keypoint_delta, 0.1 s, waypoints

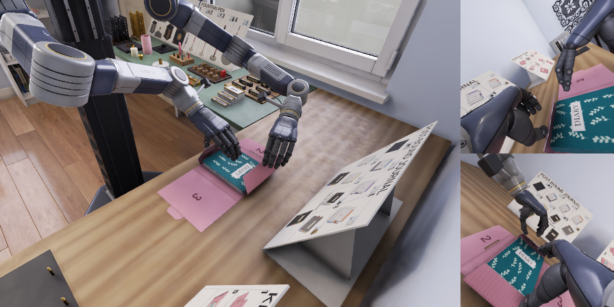R 0 496 611, 21 97 -9, 81 -22 -54, 96, tips 15 -12 123, 21 106 124, 4 106 125, -13 107 121, -28 105 102. L 139 501 571, -22 89 -40, 28 45 85, 31, tips 15 -24 124, 21 -70 125, 4 -70 125, -12 -71 122, -28 -73 109. Base. Camera 1324, 3 64 77, 100 -5 0

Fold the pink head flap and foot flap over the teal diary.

R509503493498497502491506505t500500501m500500500l500500500 L493508507502503503500499495t500501500i500500499m500500500l500500501 B500501500
